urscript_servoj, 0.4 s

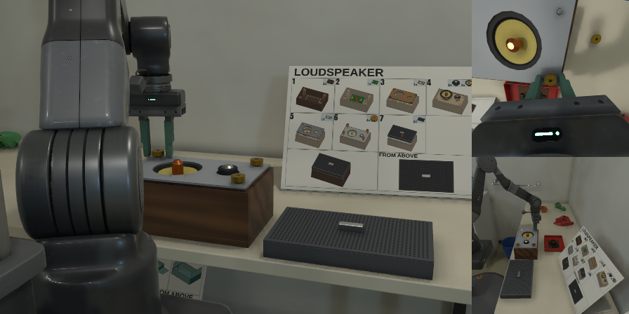R joints -26 36 88 0 56 -165, 522 156 123, 0 0 -100, -20 98 0, 34. Torso joints 411. Base. Camera -392 -328 381, 91 32 -26, 32 -95 -1
servoj([-0.4583, 0.6257, 1.5376, 0.0004, 0.9773, -2.8807])
rq_move(175)
set_torso([0.411])
set_base([0.000, 0.000, 0.0000])

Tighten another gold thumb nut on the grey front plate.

servoj([-0.4581, 0.6262, 1.5360, 0.0002, 0.9797, -2.8808])
rq_move(254)
set_base([0.000, 0.000, 0.0003])
